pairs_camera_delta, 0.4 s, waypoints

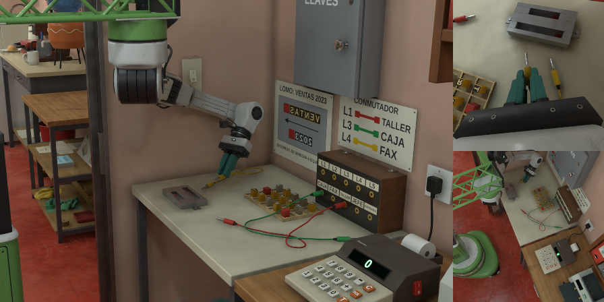R -8 69 1958, -39 87 -29, -80 -17 57, 12. Base. Camera 664, 0 -96 -27

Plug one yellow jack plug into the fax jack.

position x=-73 y=+10 z=-118 rotation rx=-0.7 ry=+23.7 rz=+7.1 grip=-12 | base forward=+0 left=+0 turn_left=+0.0
